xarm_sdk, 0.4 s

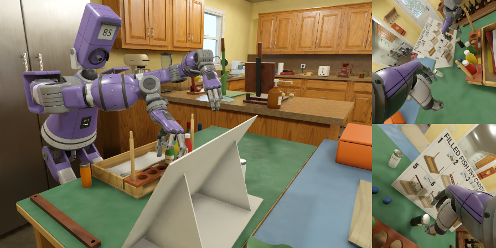R 705 -113 135, 0 -25 -97, 100 2 0, 54, tips 15 12 124, 23 81 126, 6 81 125, -10 40 66. L 650 226 234, 15 15 -98, -71 70 0, 54, tips 15 -12 124, 24 -81 126, 7 -82 125, -10 -41 66. Base. Camera 1182 -631 424, -60 76 -26, 78 62 1
right.set_servo_cartesian([705.0, -112.6, 135.2, 180.0, 14.3, 91.1])
right.set_gripper_position(481)
right.move_thumb(14.8, 12.0, 123.9)
right.move_index(23.4, 81.3, 125.6)
right.move_middle(6.1, 81.3, 125.2)
right.move_ring(-9.8, 39.9, 66.1)
left.set_servo_cartesian([650.3, 225.9, 234.3, 179.9, 12.2, -134.7])
left.set_gripper_position(481)
left.move_thumb(15.1, -12.1, 124.4)
left.move_index(23.8, -81.2, 125.5)
left.move_middle(6.7, -81.6, 125.1)
left.move_ring(-9.8, -40.5, 65.9)
base.move(0.0, 0.0, 0.0)

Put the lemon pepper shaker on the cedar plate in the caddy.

right.set_servo_cartesian([709.7, -121.6, 114.6, 180.1, 15.1, 90.0])
right.set_gripper_position(479)
right.move_thumb(14.8, 11.9, 123.9)
right.move_index(23.4, 80.9, 124.8)
right.move_ring(-9.8, 39.9, 66.2)
left.set_servo_cartesian([650.3, 225.6, 234.4, 179.9, 12.2, -134.7])
left.set_gripper_position(477)
left.move_thumb(15.3, -12.4, 124.6)
left.move_index(23.8, -81.4, 125.5)
left.move_middle(6.7, -81.3, 125.5)
left.move_ring(-9.9, -40.9, 65.7)
